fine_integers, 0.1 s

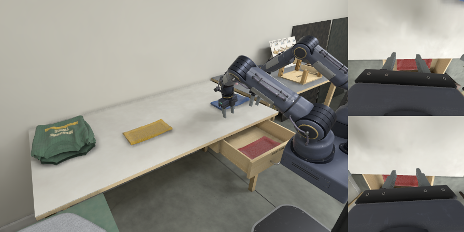R 572 -111 914, -1 18 -98, 1 -98 -18, 54. L 572 118 915, -1 -18 -98, 0 -98 18, 54. Base. Camera -258 1011 1589, 74 -45 -50, -53 -85 -3
57223,-11133,91438,-29595,-100,97,5414,57202,11820,91466,29565,54,-89,5421,0,0,0

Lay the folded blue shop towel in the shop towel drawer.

59156,-11016,91584,-29542,-120,44,5714,59083,11908,91719,29516,58,35,5421,-3,-1,0
